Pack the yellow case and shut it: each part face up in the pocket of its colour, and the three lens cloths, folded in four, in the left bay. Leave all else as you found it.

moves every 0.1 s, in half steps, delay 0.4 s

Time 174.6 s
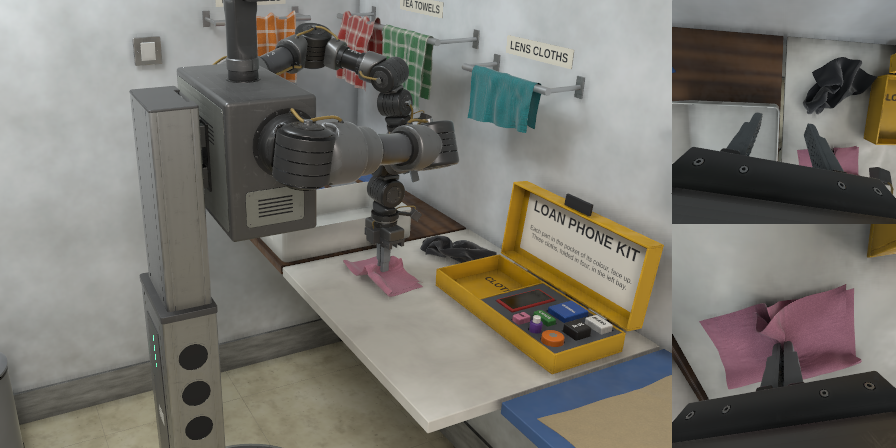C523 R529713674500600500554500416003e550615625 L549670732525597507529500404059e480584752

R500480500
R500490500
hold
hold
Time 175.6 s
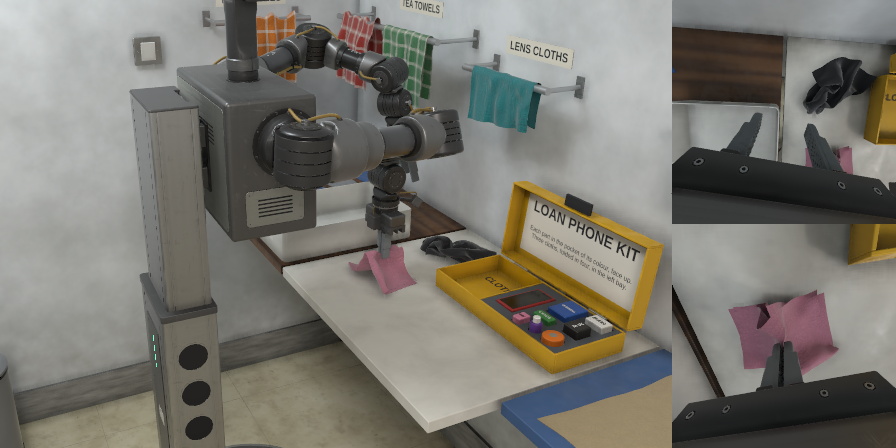C523 R529704674500600500553500415003e552608624 L549670732525597507529500404059e480584752

R504454500
R504454500
R504454497e505454496 Le500498500
R504454497e505444496
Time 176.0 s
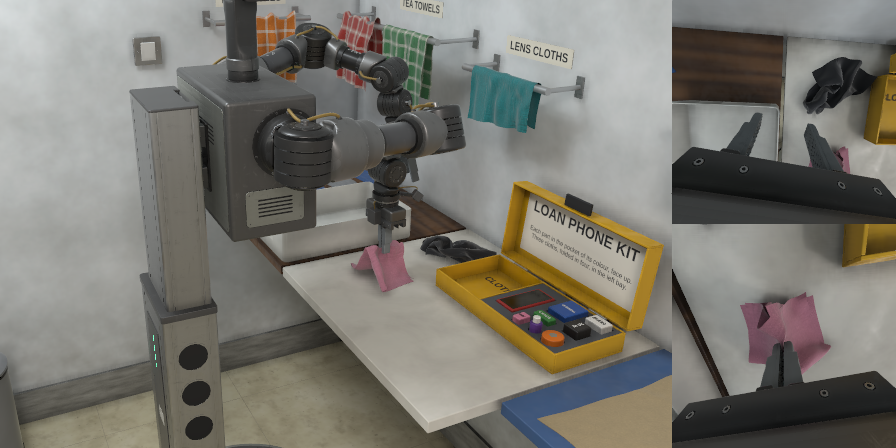C523 R529699673500600500553500415003e552606624 L549670732525597507529500404059e480584752

R504464497e498452499
R501476498
R500488500
hold
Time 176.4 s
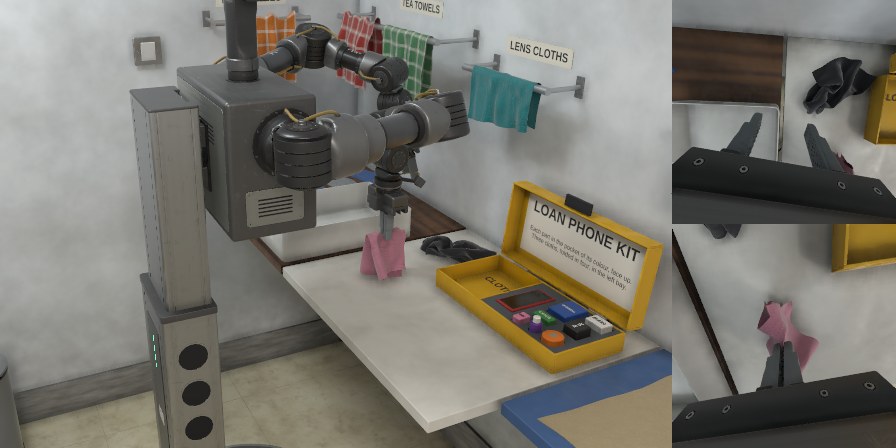C523 R530690673500600500553500415003e554598623 L549670732525597507529499404059e480584752

hold
hold
hold
hold
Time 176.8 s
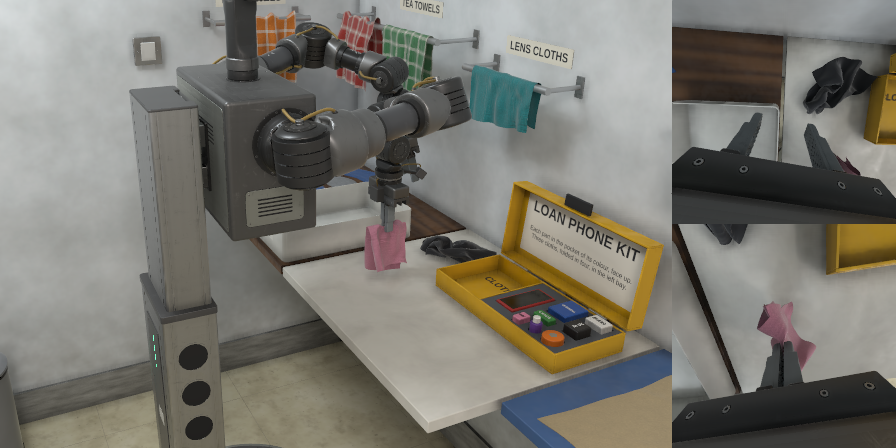C523 R530685673500600500553500415003e554592622 L549670732525597507529500404059e480584752

hold
hold
hold
hold
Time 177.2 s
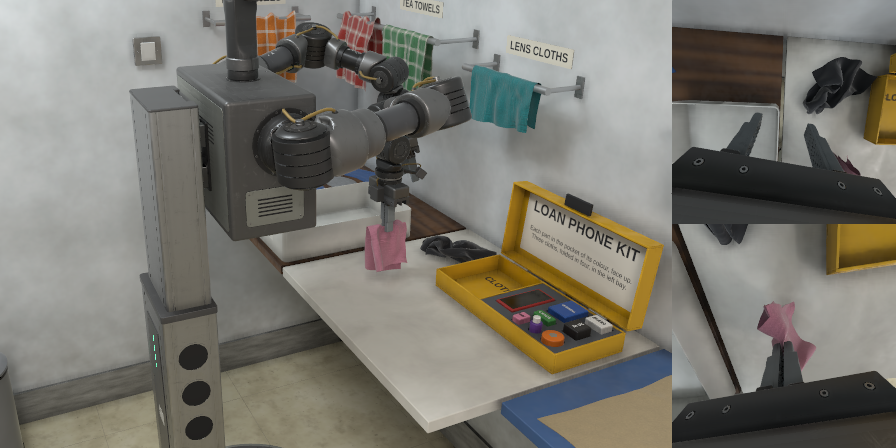C523 R530685673500600500553500415003e553592622 L549670732525597507529500404059e480584752

hold
hold
hold
hold
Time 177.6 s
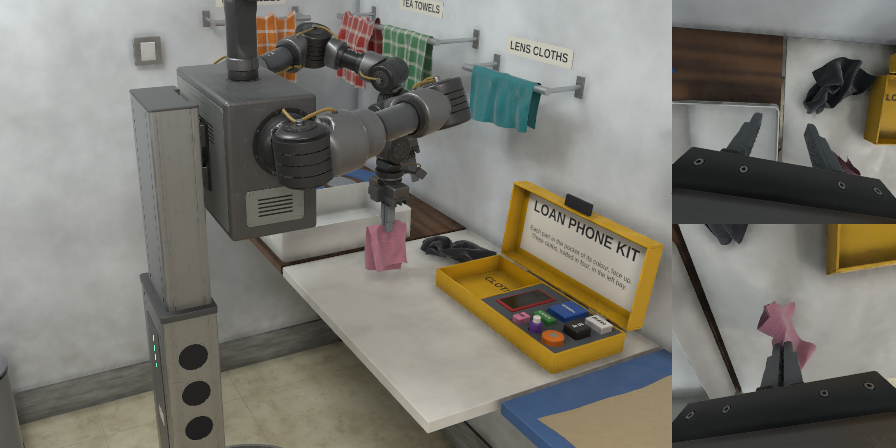C523 R530685673500600500553500415003e553592622 L549670732525597507529500404059e480584752

hold
hold
hold
R505498491500492500500
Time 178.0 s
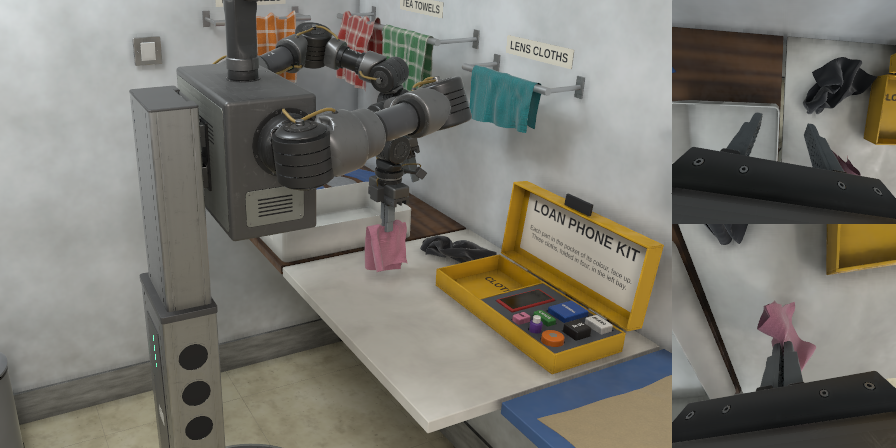C523 R530685673500600500553500415003e553592622 L549670732525597507529500404059e480584752

R509498484500482500500
R514498476502474501500
R517498470502468501500
R520498468500464500500
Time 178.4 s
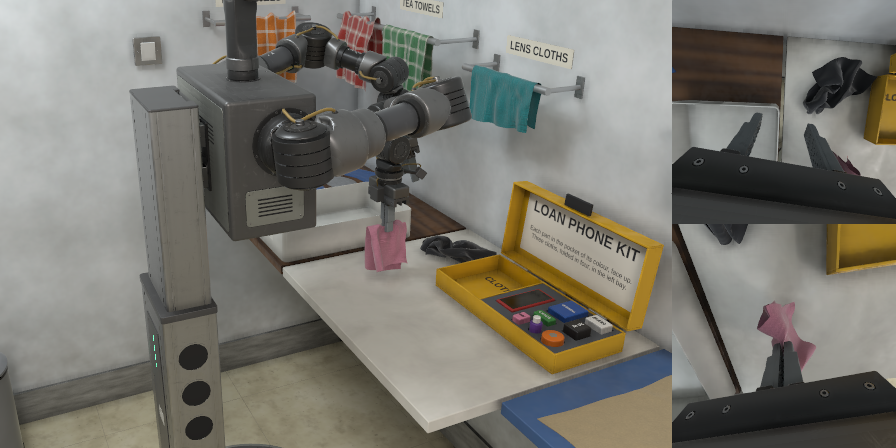C523 R530685673500600500554500416003e553592622 L549670732525597507529500404059e480584752

R520500468500464500500
R519498467500464500500
R519498467500464500500
R519498467500464500500
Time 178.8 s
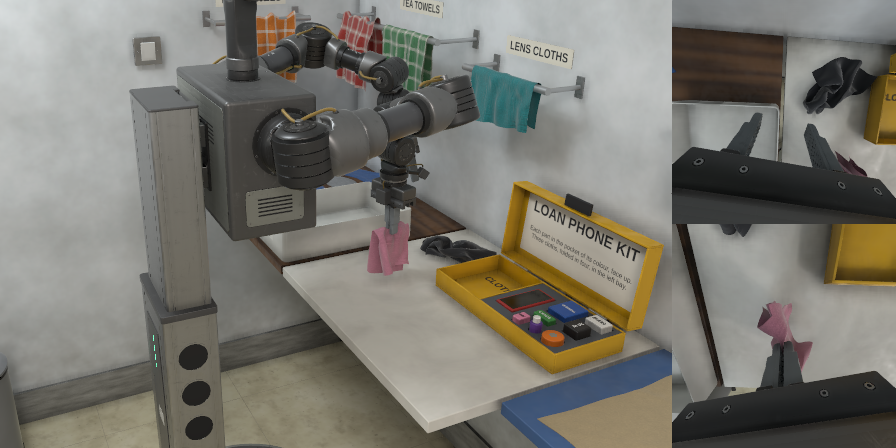C523 R533685668500600501569501428003e557590618 L549670732525597507529500404059e480584752

R520498468500464500500
R519498470499464502500
R518498469497464501500
R519498467498464499500
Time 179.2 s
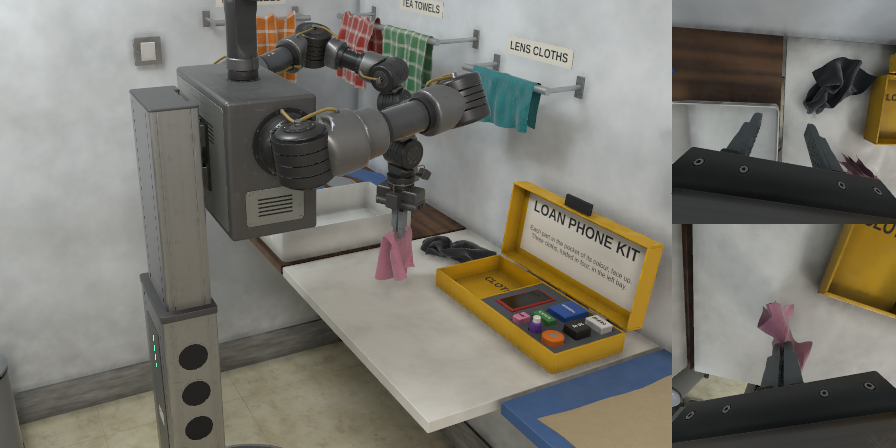C523 R537685662500600501585500448003e561588613 L549670732525597507529499404059e480584752

R520498468500464500500
R520500468500464500500
R522500469500464500500
R524500470500464500500
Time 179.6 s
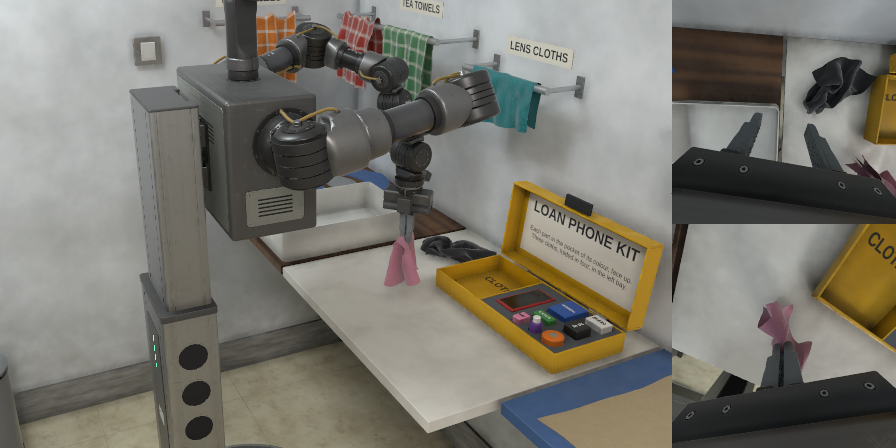C523 R541684655499600500596500471003e564585608 L549670732525597507529500404059e480584752

R527500469500464500500
R532504468500464500500e513486468
R537506466500464500500
R537506466500466500500
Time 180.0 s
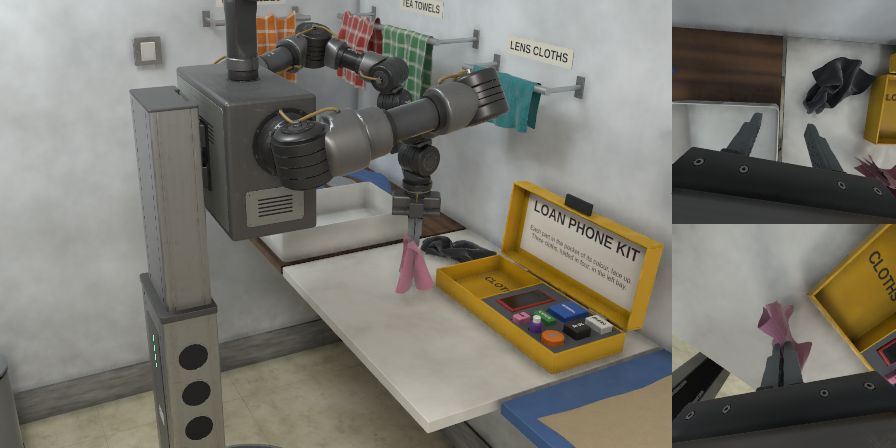C523 R546684649500600500600500497003e567583602 L549670732525597507529500404059e480584752

R537506470500466500500
R541508477500466500500
R543510485500468500500
R549514495500480500500
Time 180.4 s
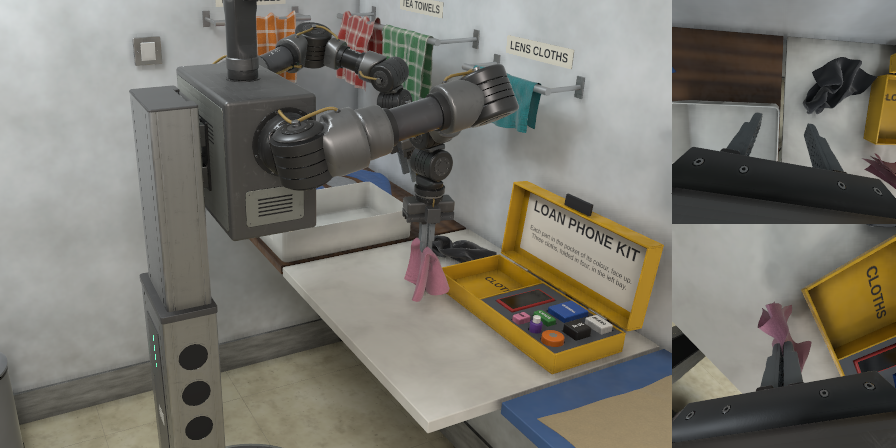C523 R553685642500600500597500522003e570581596 L549670732525597507529500404059e480584752

R552516509
R554520519500498500500
R551520524
R550520526
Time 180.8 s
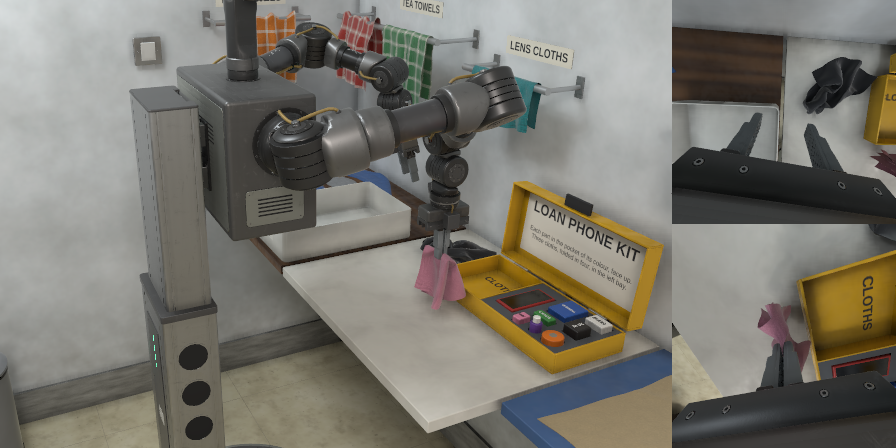C523 R561687638500600500590500544003e572581590 L549670732525597507529500404059e480584752

R548518525
R539516520e499526511
R529510514e502528505
R515504506e501516503
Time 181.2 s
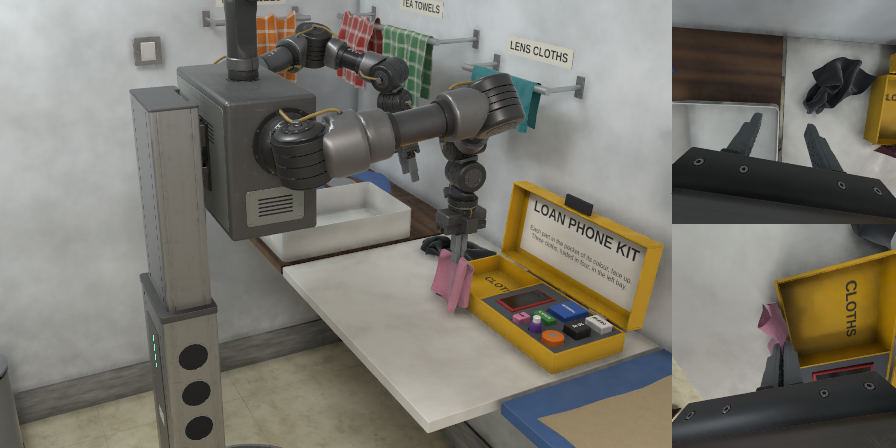C523 R572691642499600499589501545003e572585591 L549670732525597507529500404059e480584752

hold
hold
hold
R500500500
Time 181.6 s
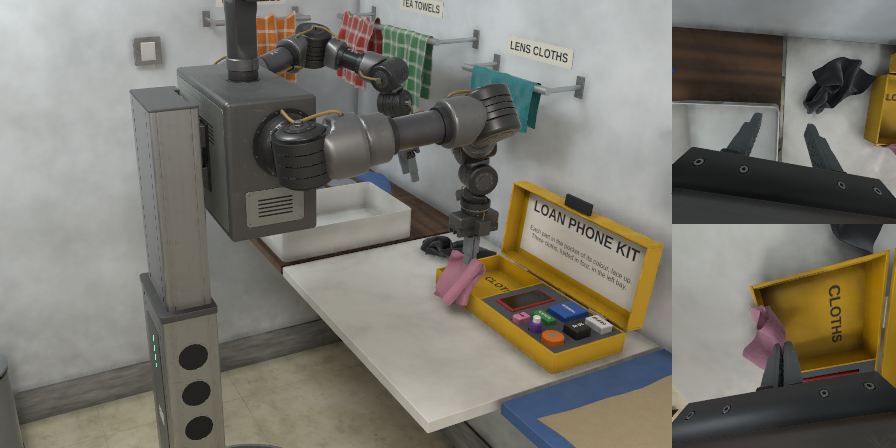C523 R579694645499600499589501545003e572590594 L550670732525597507529500404059e480584752

hold
hold
hold
hold
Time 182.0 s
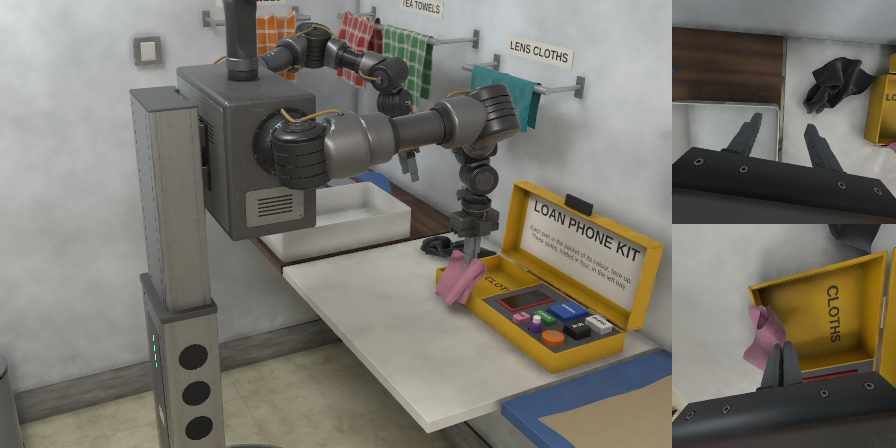C523 R579694645500600499589501545003e572590594 L549670732525597507529500404059e480584752

hold
R507506504
R514512508
R522520510
R527524513
R530528517e495534520
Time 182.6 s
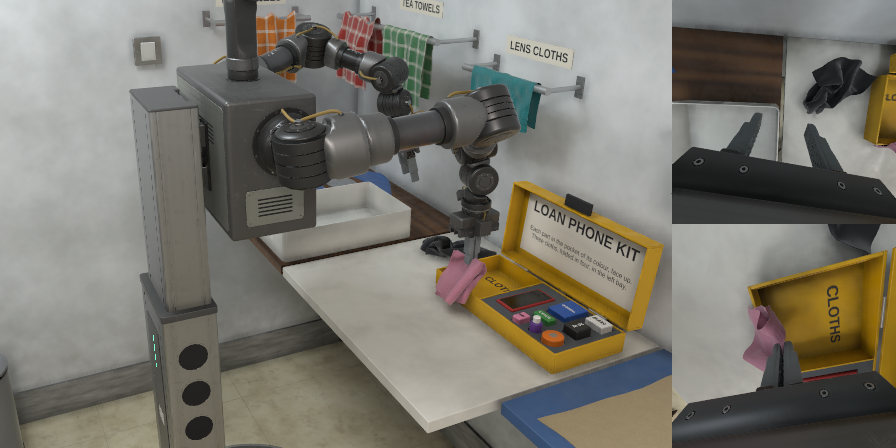C523 R579694645500600500589501545003e572590594 L549670732525597507529500404059e480584752

R530528517e494542519
R529528514e491538520
R529528514e486534524
R531528515
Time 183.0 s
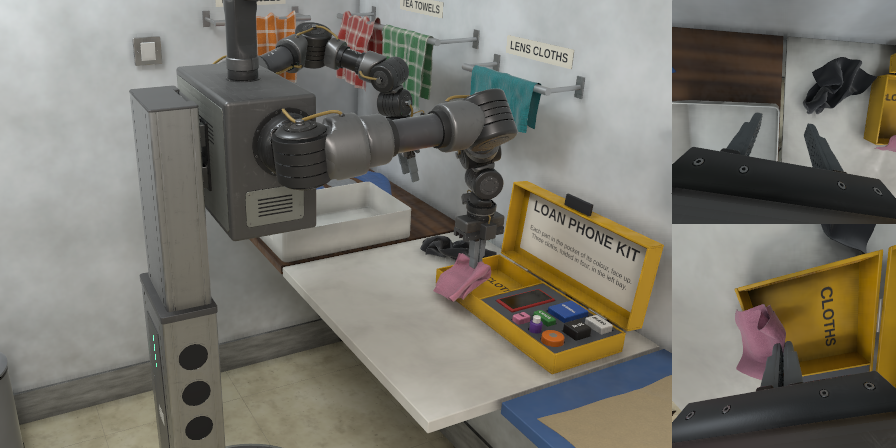C523 R583697647499600499589501545003e571594597 L549670732525597507529500404059e480584752

R528528516
R529530514e478546527
R529530514
R532530513
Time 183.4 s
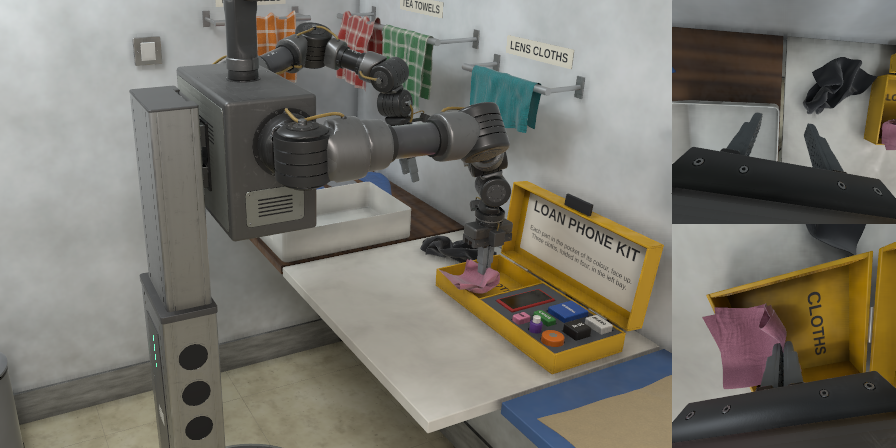C523 R590703651499600499589501545003e569602602 L549670732525597507529500404059e480584752

R531524515
R524518514
R519510511
R510504506
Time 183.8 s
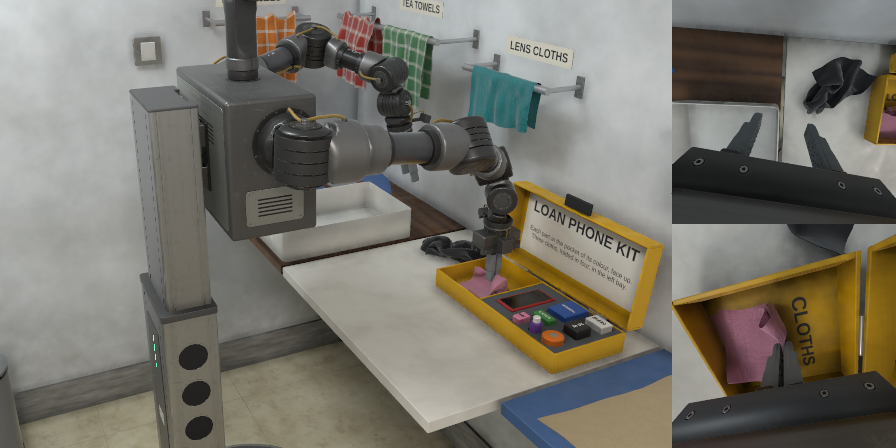C523 R595709654499600499589501545003e564610608 L549670732525597507529500404059e480584752

hold
hold
hold
hold
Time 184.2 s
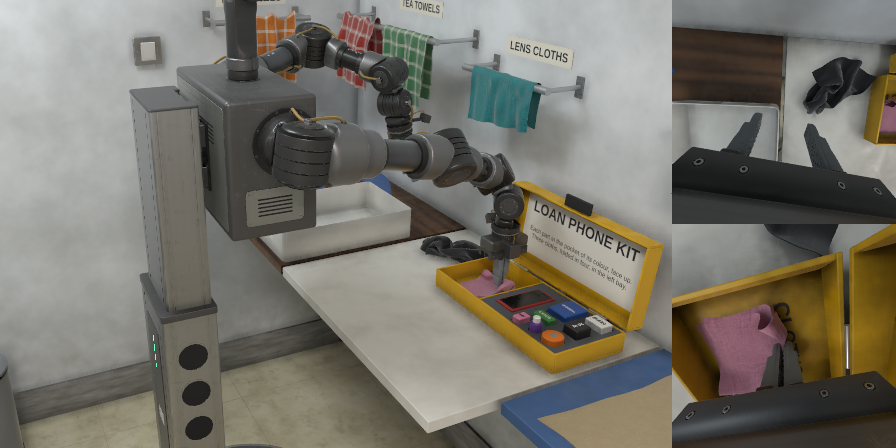C523 R601713656499600500589501545003e556619617 L549670732525597507529500404059e480584752

R500500500500500500519
hold
hold
hold
R500500500
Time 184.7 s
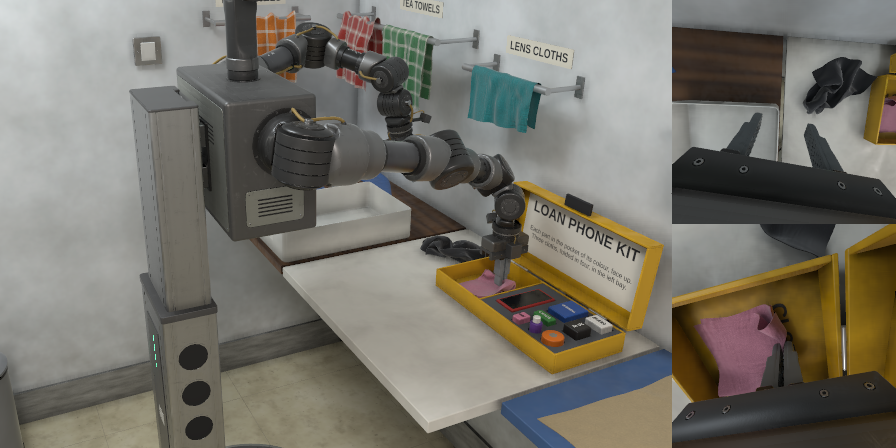C523 R601713657500600500589501545003e555620617 L549670732525597507529500404059e480584752

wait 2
R505500503502500497500
R508498507505500491500
R513496510507500488500
R515492513508500486500
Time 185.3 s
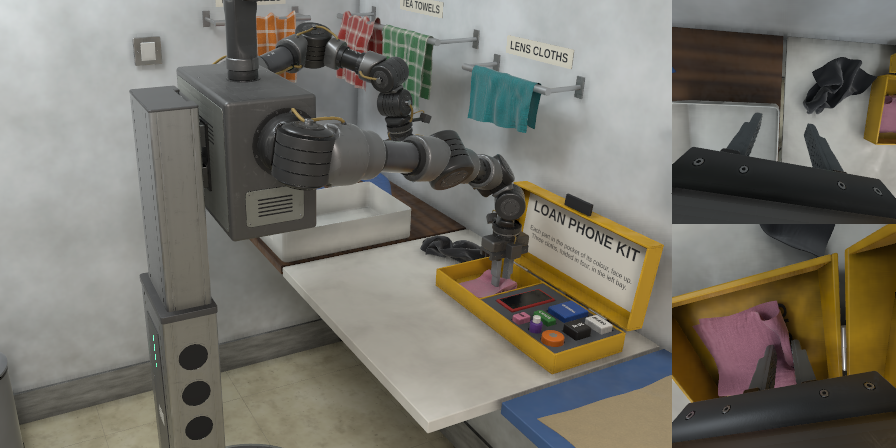C523 R601713657500600500589501545022e555620617 L549670732525597507529500404059e480584752

R517490514506500485500
R517488514508500486500
R512490511506500490500
R509492505504500493500
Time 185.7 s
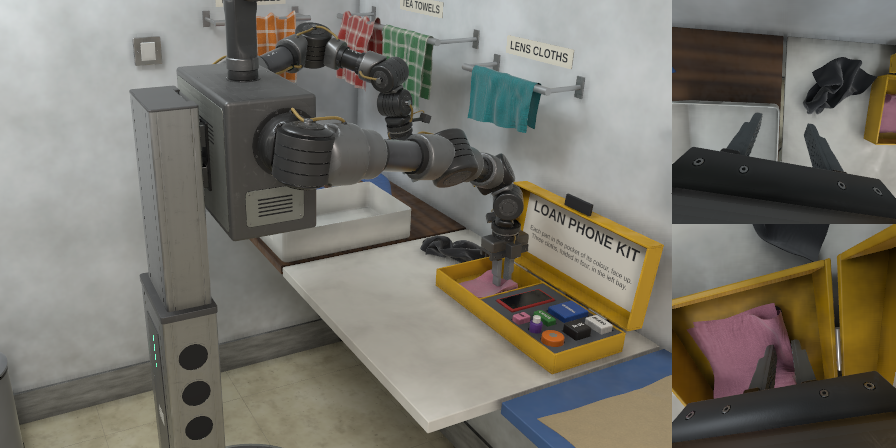C523 R603713658504600502589495545022e558618615 L549670732525597507529500404059e480584752

hold
R502498501
hold
hold
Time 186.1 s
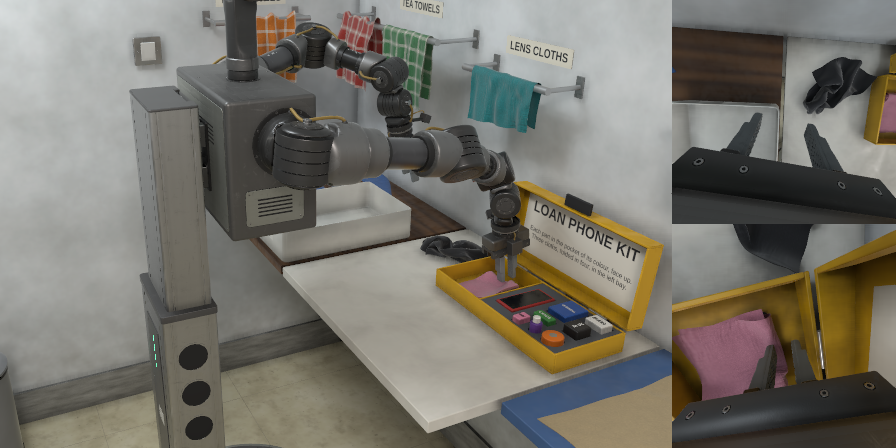C523 R606711660514599507588485545022e561615611 L549670732525597507529500404059e480584752

hold
R497488498501500498500
R491474495503500495500e527476469
R486456492504500493500
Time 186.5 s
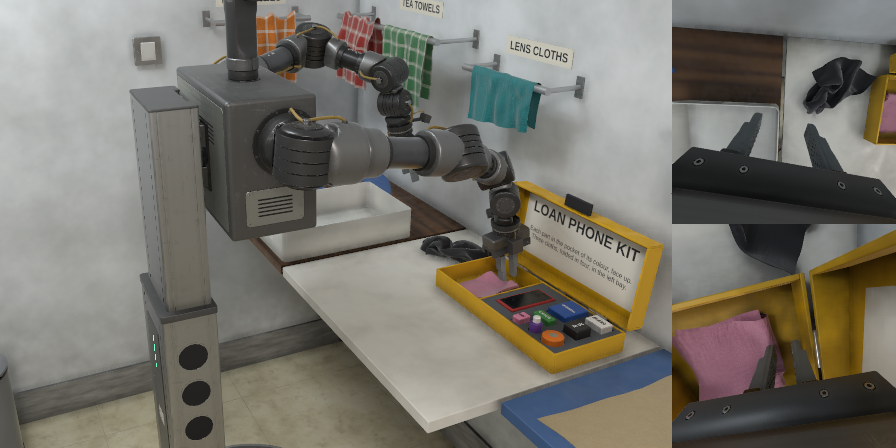C523 R606711661515599508588483545022e562614611 L549670732525597507529500404059e480584752

R481450489504500493500
R475448488
R464452487499500502500
R458458485497500505500
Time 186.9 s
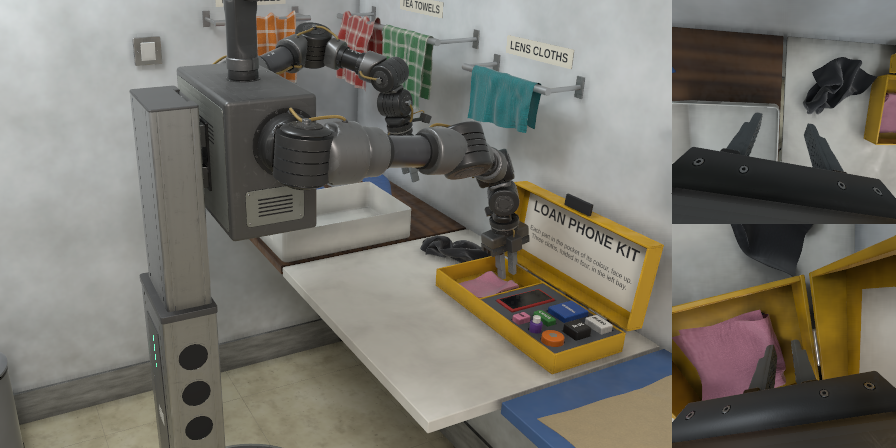C523 R606708661517598508587481545022e564612608 L549670732525597507529499404059e480584752

R456460484496500507500
R453462481495500509500
R455464482495500509500
R462470486496500507500
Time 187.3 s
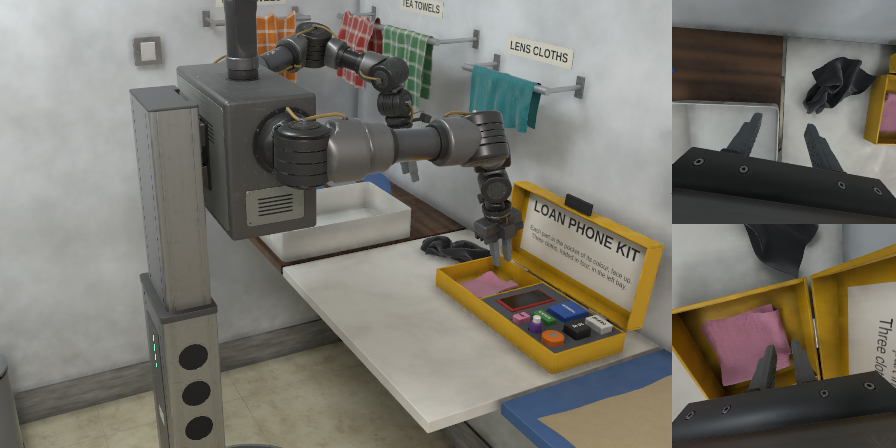C523 R600698658520598510587478544022e570602599 L549670732525597507529500404059e480584752

R474480490497500505500
R487490495498500503500
hold
hold
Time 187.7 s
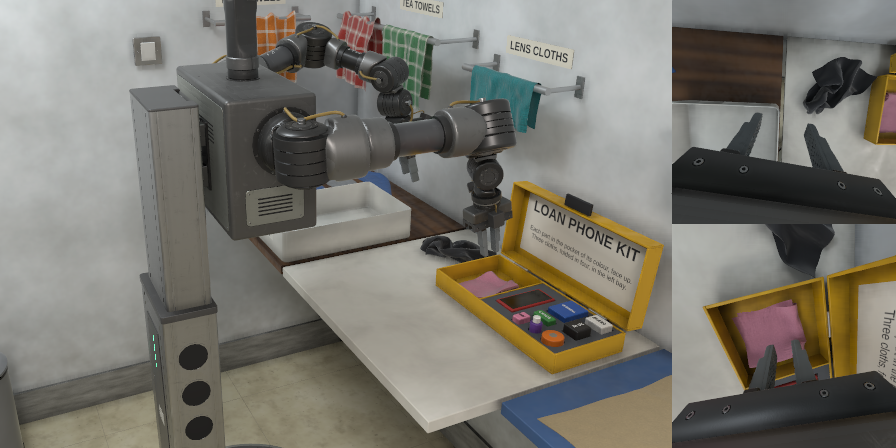C523 R591690655515599507588483545022e572596595 L549670732525597507529500404059e480584752

hold
hold
R488496493506500506538 L509508496501494498490
R476492486513502510500 L523516492504486497500
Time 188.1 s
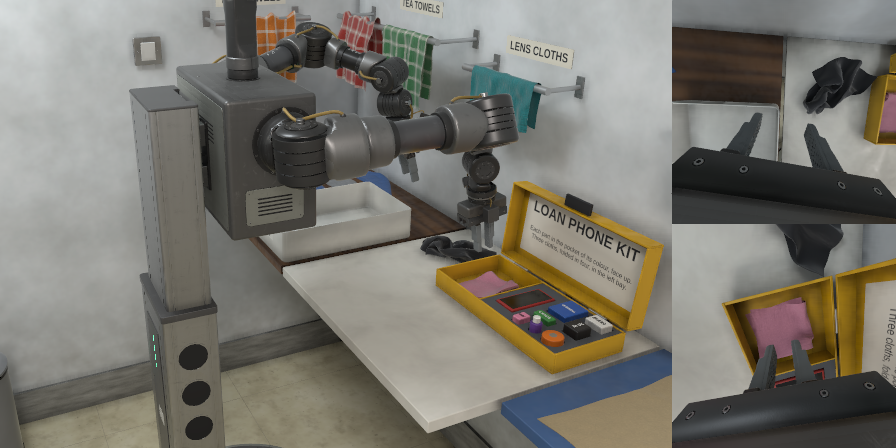C523 R588688654513599506588486545022e572594594 L549670732525597507529500404059e480584752

R465490476519502515500 L536526486505480496500
R458488469524502518500 L547530483506474494500
R451486465527500522500 L549536482505472491500
R450484467528500523500 L549534482505472491500
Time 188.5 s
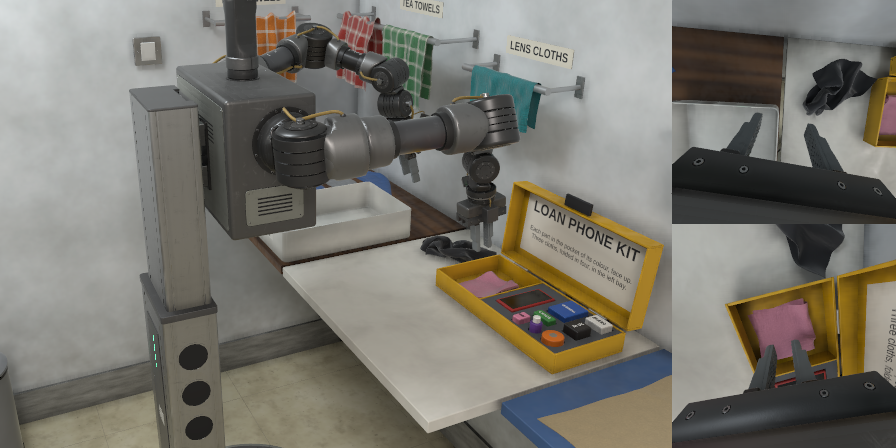C523 R586687653510599509589487545026e573594593 L550671732525596508532500405059e481584752

R449484469528500523500 L546536484505472491500
R449482469527502522500 L546536484505472491500
R450482467527502522500 L547536483505472491500
R450484470528502520500 L547536483504472493500
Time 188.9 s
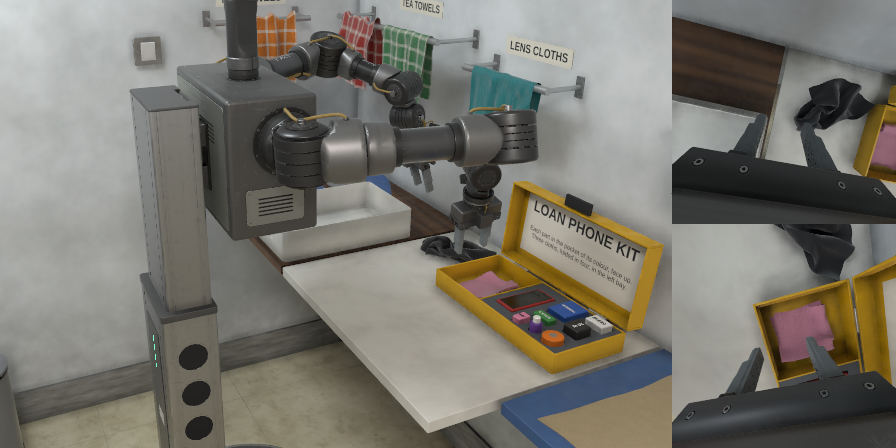C523 R578685647498597525590491542060e578595575 L560678729527595516548501412049e490589745

R453488474528500520500 L543534485506474494500
R456490480529500518500 L537534487506478494500
R463492488531502518500 L532532488506482494500
R469494494533504514500 L528530491503486495500
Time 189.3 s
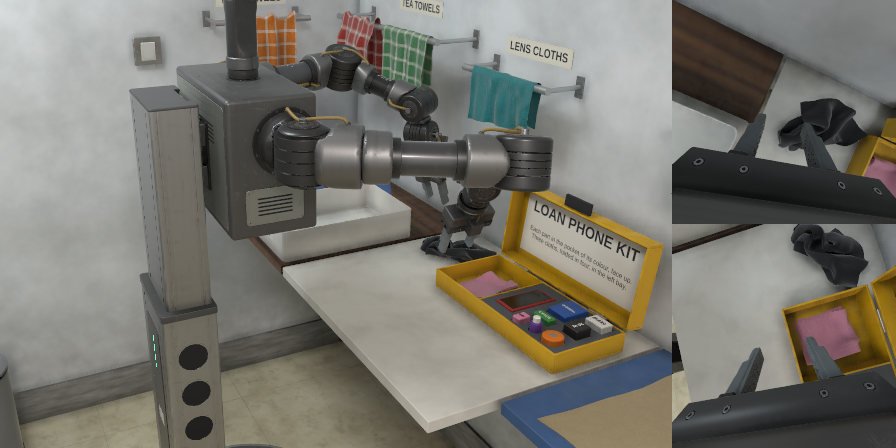C523 R567681641485589543592497539060e580600554 L569685726528593524565500424049e500596736

R475496495532504513500 L525528491504490497500
R475496495532502513500 L525532491504490497500
R474496497532502513500 L525530489504490497500
R474496497533504511500 L524530490505490496500
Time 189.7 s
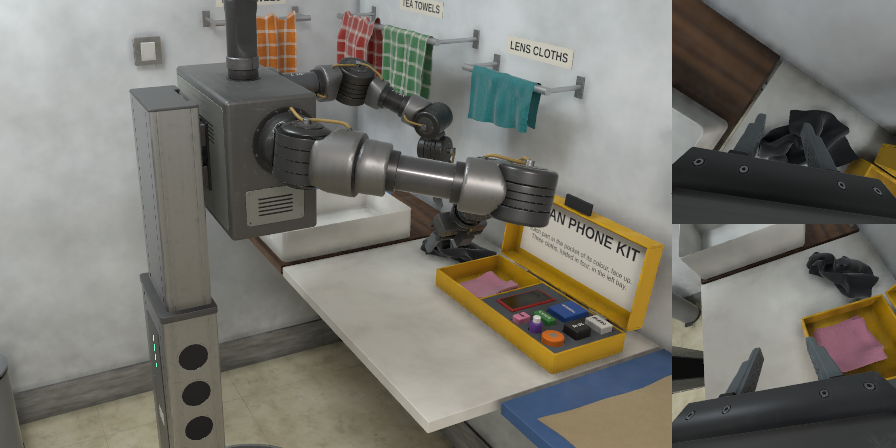C523 R559679637475576560592500538060e577608537 L577692723527591532576500434049e508603725

R474496497533504511500e473540458 L524530490505490496500
R474496497533504511500 L523532492504488497500
R474496497532502513500 L525530493504488497500
R477496496532502513500 L523530492504490497500
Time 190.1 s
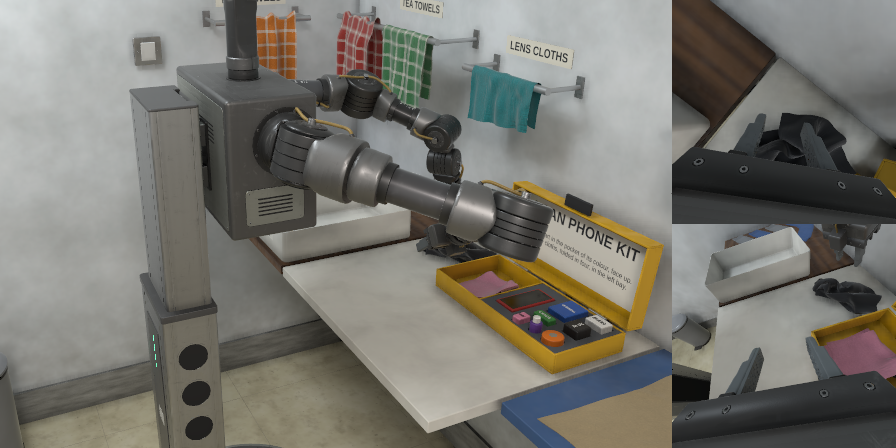C523 R554678636471558576593500536060e572618525 L582699721526590536580501440049e512609716

R481498496526502510500 L518524492502492497500
R486498497518502505500 L513516493501494498500
R492498498510502503500 L506508497
L503504499
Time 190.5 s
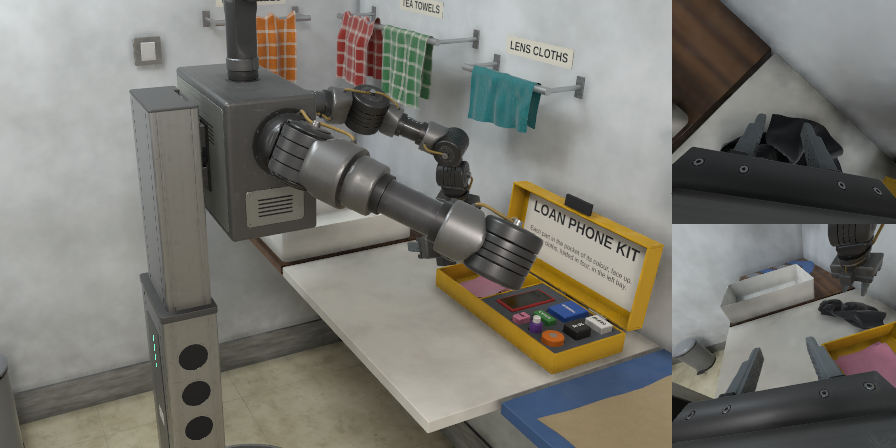C523 R549677636468537587594500534060e567626517 L587705719525588540585501447049e516616705

hold
hold
hold
hold
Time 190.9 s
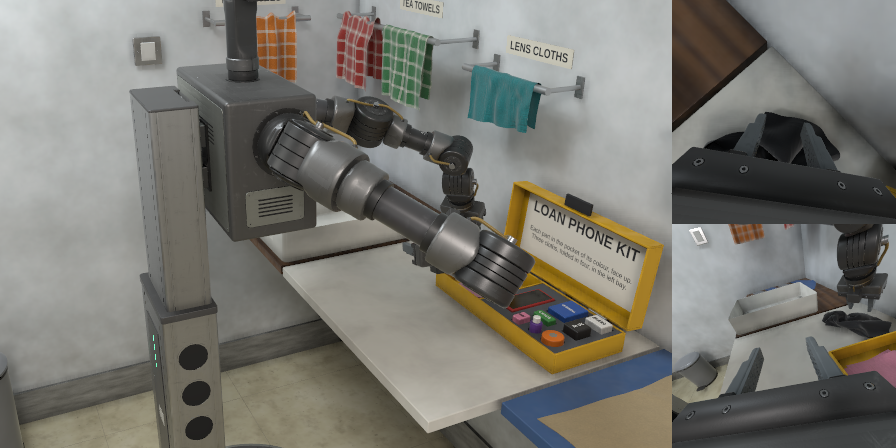C523 R546677635468526591594500533060e563631514 L589708718524588542587500450049e518621695

Le496506507
Le493514512
hold
Le491516516
Le489520519
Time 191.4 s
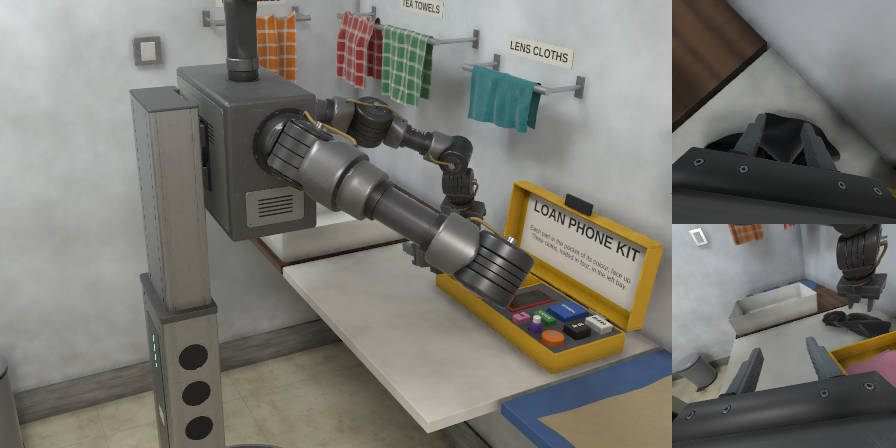C523 R546677635468526591594500533060e563632514 L590708718524588542586500450049e518621695

R500500500 Le487522523
Le487522518
Le486522520
Le484526521
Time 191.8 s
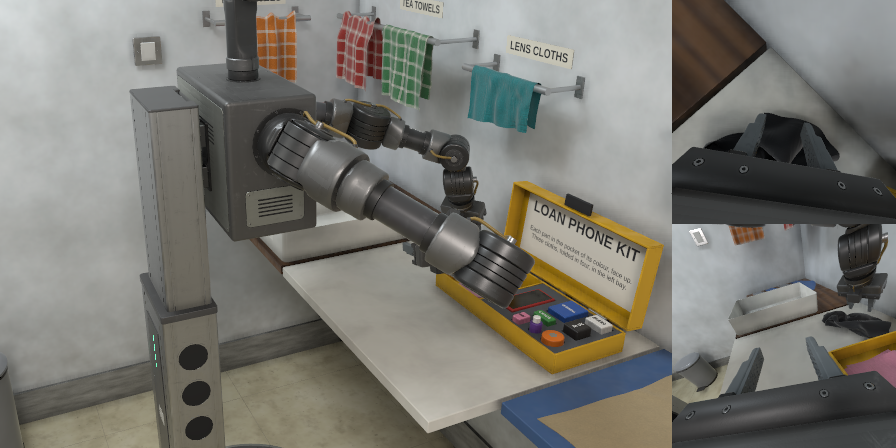C523 R546677635468526591594500533060e563632514 L589708718524588542587500450049e517624697

L501500498e482530520
Le481532517
L500500500501500498500e480536514
Le481534513
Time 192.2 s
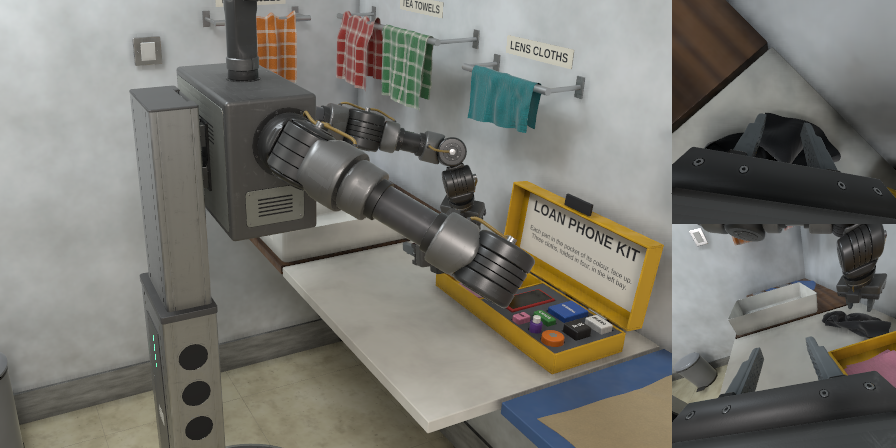C523 R546677635468526591594500533060e563631514 L589708719524588542587500450049e514628701

L503506504e486526504
L506516506e497514494
L508528507
L509536508
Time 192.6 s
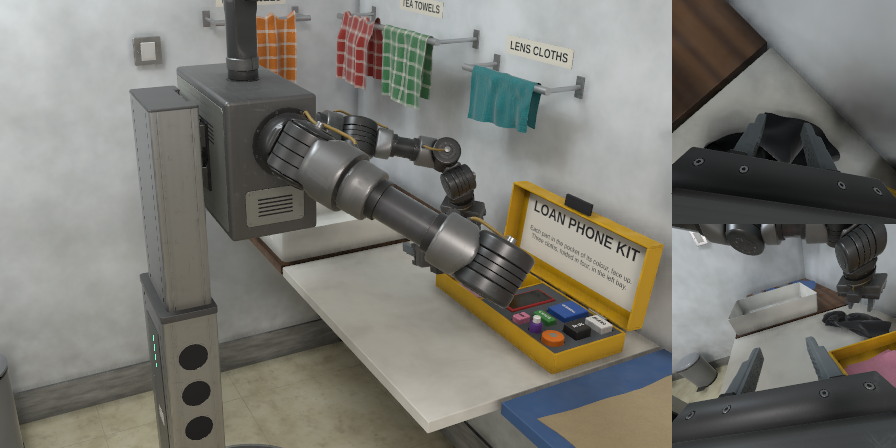C523 R546677635468526591594500533060e563632514 L589708718524588542587500450049e510635705

L508534507
L505526503
L501516503
hold
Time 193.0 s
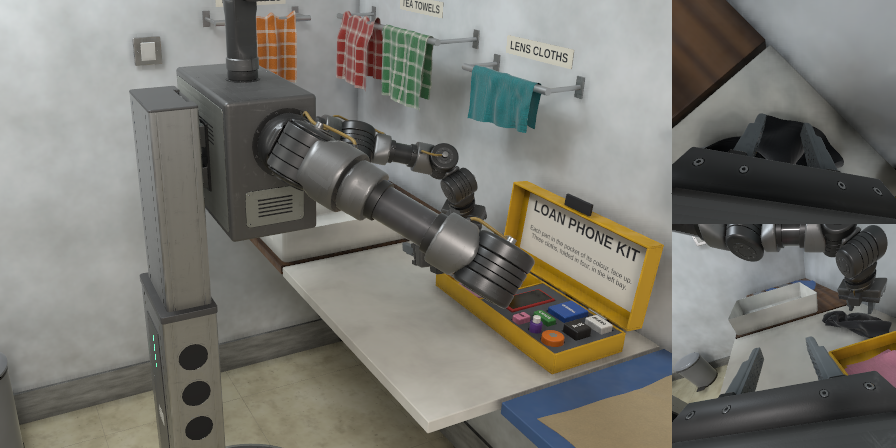C523 R546677635468526591594500533060e563632514 L591712720524587542587500450049e509638704

hold
hold
L498504499500500500490
L498504499500500500490
